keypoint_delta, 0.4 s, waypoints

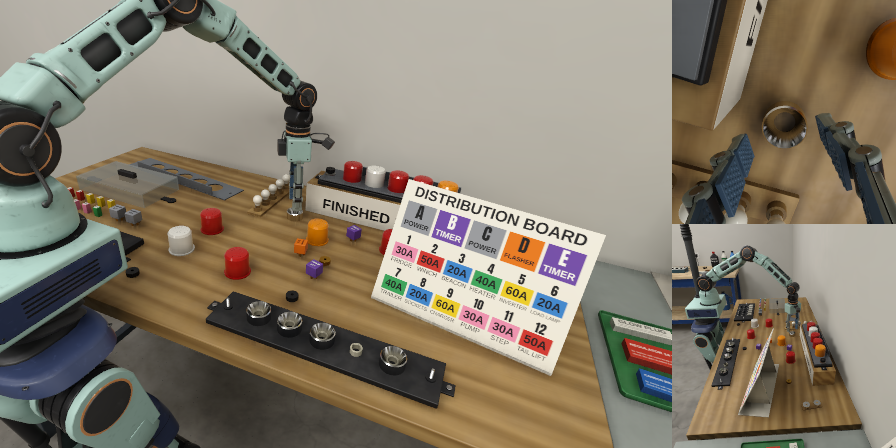R -75 496 1006, -1 100 -1, 21 0 -98, 62. Base. Camera 558, 4 49 87, 100 -8 0

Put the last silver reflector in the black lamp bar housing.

R500536499 B500500500
